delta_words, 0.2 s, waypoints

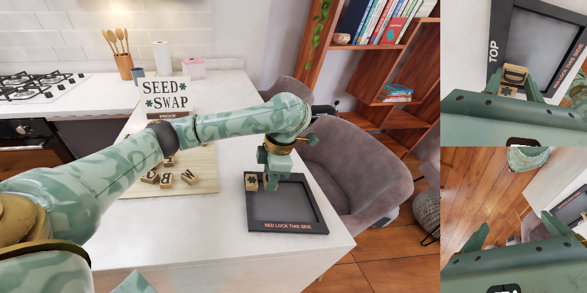R 336 179 2, 0 100 0, -83 0 56, 110. L 137 386 321, 0 100 0, -4 0 -100, 45. Base. Head 34 39. Camera 433, 0 63 77, 100 0 0

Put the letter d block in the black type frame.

R right 0 tipaway 0 L down 13 away 1 tipaway 0 close 10 B500500500
